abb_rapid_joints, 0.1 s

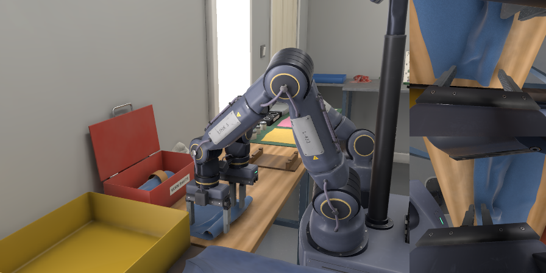R joints -29 57 39 87 -46 71 -6, 344 160 50, 0 0 -100, 100 0 0, 16. L joints 8 16 3 116 -28 49 -76, 385 272 27, 0 0 -100, -100 0 0, 98. Torso joints 422. Camera -61 1112 560, 45 -85 -28, -89 -46 -4
T_ROB_R: MoveAbsJ [-28.8,57.0,39.0,86.9,-45.5,71.1,-6.2], vmax, fine, tool0;
T_ROB_R: g_MoveTo 15.5;
T_ROB_L: MoveAbsJ [7.9,16.0,2.8,116.1,-28.0,49.3,-76.4], vmax, fine, tool0;
T_ROB_L: g_MoveTo 98.2;
Set_torso [421.9];

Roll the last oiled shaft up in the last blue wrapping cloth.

T_ROB_R: MoveAbsJ [-29.1,57.1,39.0,87.8,-45.3,70.7,-5.6], vmax, fine, tool0;
T_ROB_R: g_MoveTo 15.4;
T_ROB_L: MoveAbsJ [7.9,16.0,2.8,116.0,-28.0,49.4,-76.4], vmax, fine, tool0;
